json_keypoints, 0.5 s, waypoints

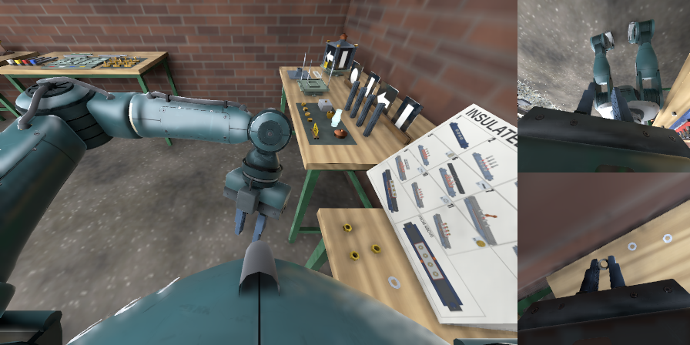R 190 -839 122, -11 -40 -91, -96 27 0, 18. L 268 22 121, -37 19 -91, -45 -89 0, 29. Base. Head 0 46. Camera 110 0 457, 70 0 -72, 0 -100 0
{"right": {"points": [203.7, -790.5, 230.7, 208.2, -844.1, 121.8, 172.1, -833.9, 121.8]}, "left": {"points": [312.0, -0.6, 230.6, 256.6, 0.0, 121.3, 279.1, 44.1, 121.4]}, "base": [0.0, 0.0, 0.000], "head": [0.002, 0.801]}

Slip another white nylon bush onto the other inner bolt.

{"right": {"points": [204.1, -791.1, 234.3, 200.1, -842.4, 125.4, 180.9, -836.9, 125.4]}, "left": {"points": [311.9, -0.6, 230.7, 256.6, -0.1, 121.4, 279.1, 44.0, 121.5]}, "base": [-1.7, 0.1, -0.003]}
